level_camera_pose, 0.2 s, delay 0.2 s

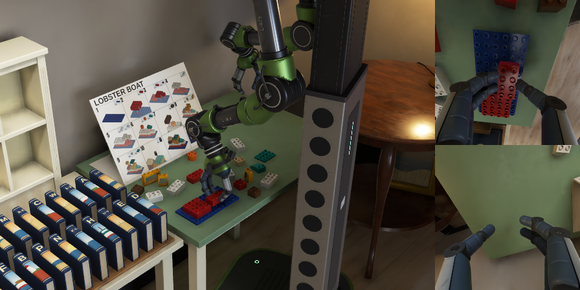R 120 1091 2243, 0 100 0, -85 0 -53, 42, tips 0 -30 146, 12 29 147, -12 29 147. L 3 1185 1676, -3 100 3, 73 4 -68, 25, tips 0 21 144, 12 -21 146, -12 -21 146. Base. Camera 1967, 0 51 86, 100 -1 0
R530773811500600500415500447042t500500500i500500500m500500500 L501796669497600503573504432025t500500500i500500500m500500500 B500500500

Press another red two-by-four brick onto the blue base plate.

Rt500500499i500500501m500500501 L500798669497600503573504432010t500471487i500525490m500525490
